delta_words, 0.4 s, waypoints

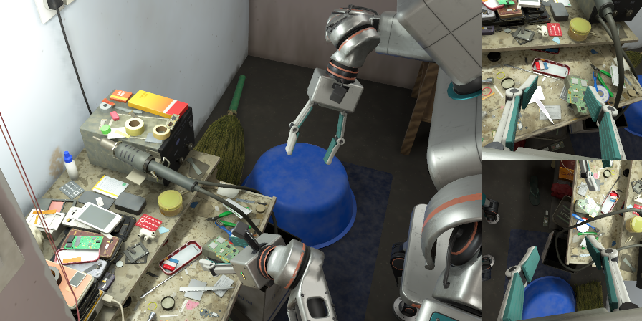R 161 768 791, -28 91 -31, -96 -28 5, 80. L -34 906 613, -54 64 55, 72 0 70, 80. Camera 1036, 0 71 70, 100 -1 0

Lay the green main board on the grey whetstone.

done
